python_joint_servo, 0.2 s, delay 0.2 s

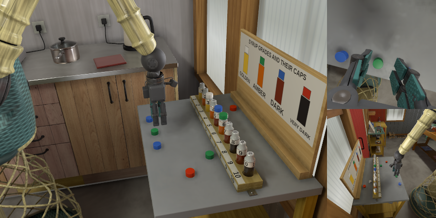R joints 145 -1 -16 125 25 -24 -13, 584 -345 935, 0 0 -100, -39 -92 0, 50. Torso joints 636. Base. Camera 126 -1179 1497, 44 76 -49, 84 -53 -7
arm.servo_j([2.537, -0.015, -0.285, 2.179, 0.431, -0.414, -0.224])
arm.gripper.move(0.050)
torso.move(0.636)
base.move(0.000, 0.000, 0.000)

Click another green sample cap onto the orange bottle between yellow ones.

arm.servo_j([2.532, -0.008, -0.264, 2.220, 0.444, -0.368, -0.228])
